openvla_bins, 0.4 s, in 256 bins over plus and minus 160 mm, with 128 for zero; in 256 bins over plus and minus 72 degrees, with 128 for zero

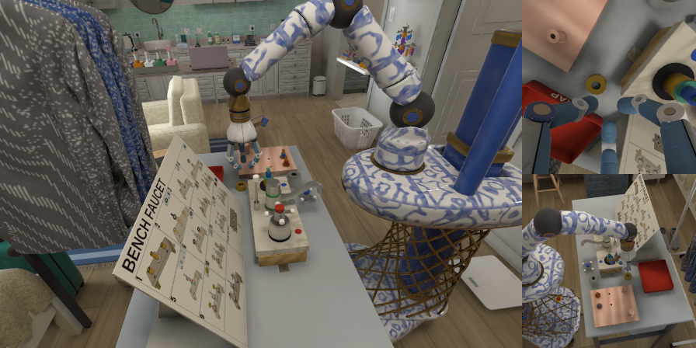R -53 -33 821, 4 83 55, 18 54 -82, 25, tips 0 -23 144, 17 10 143, -17 10 143. Base. Camera 536, -4 -83 -56

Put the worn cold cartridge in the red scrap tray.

169 117 81 130 155 146 24 128 128 129 127 127 129 129 127 129 128 128 128
